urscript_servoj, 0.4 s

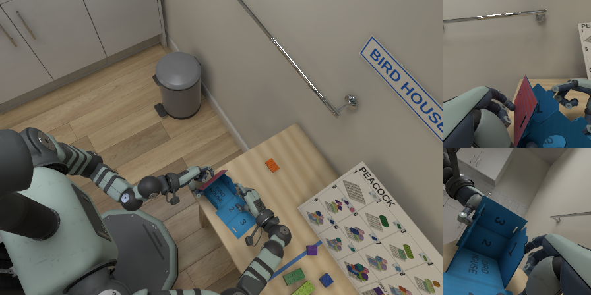R joints 69 38 75 59 -4 -67 -93, 513 -112 31, -27 67 -69, 28 74 61, 41, tips 12 3 98, 13 77 100, 5 37 62, -8 34 56. L joints 14 11 112 118 -66 47 -140, 452 -37 62, 48 -61 -62, -86 -45 -22, 36, tips 12 -6 94, 12 -72 95, 5 -37 63, -8 -34 56. Torso joints 656. Base. Camera 264 -283 1135, 26 29 -92, 83 -55 6
servoj([1.2055, 0.6639, 1.3031, 1.0226, -0.0774, -1.1712, -1.6263]) # right
rq_move(124) # right
set_thumb([0.012, 0.003, 0.098]) # right
set_index([0.013, 0.077, 0.100]) # right
set_middle([0.005, 0.037, 0.062]) # right
set_ring([-0.008, 0.034, 0.056]) # right
servoj([0.2372, 0.1989, 1.9483, 2.0641, -1.1434, 0.8238, -2.4410]) # left
rq_move(141) # left
set_thumb([0.012, -0.006, 0.094]) # left
set_index([0.012, -0.072, 0.095]) # left
set_middle([0.005, -0.037, 0.063]) # left
set_ring([-0.008, -0.034, 0.056]) # left
set_torso([0.656])
set_base([0.000, 0.000, 0.0000])

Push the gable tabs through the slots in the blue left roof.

servoj([1.1856, 0.6528, 1.3124, 0.9950, -0.0846, -1.1875, -1.6320]) # right
rq_move(93) # right
set_thumb([0.003, -0.007, 0.096]) # right
set_index([0.013, 0.077, 0.099]) # right
set_middle([0.005, 0.036, 0.063]) # right
set_ring([-0.009, 0.034, 0.056]) # right
servoj([0.2234, 0.1891, 1.8865, 1.9773, -1.1805, 0.6188, -2.4177]) # left
rq_move(144) # left
set_thumb([0.013, -0.006, 0.094]) # left
set_index([0.013, -0.072, 0.095]) # left
set_ring([-0.008, -0.034, 0.055]) # left
set_base([0.000, 0.000, 0.0003])
